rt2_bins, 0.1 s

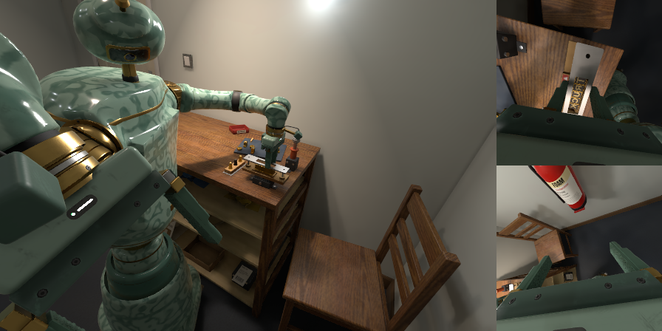R 327 -453 327, 58 -4 -81, -44 -85 -27, 110. L 483 191 107, -1 0 -100, -48 -88 0, 42. Base. Camera 390 -574 532, 1 86 -50, 100 3 6

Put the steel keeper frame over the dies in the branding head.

0 128 128 128 128 128 128 0 128 128 126 128 128 127 182 128 128 128
